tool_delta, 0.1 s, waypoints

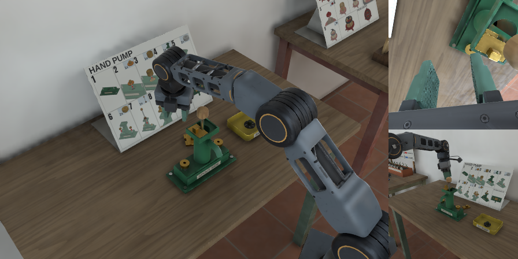R -51 774 891, 4 99 17, 97 0 -24, 42. Camera 1009, 0 69 73, 100 0 0

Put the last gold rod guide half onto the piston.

R524496503513500427500
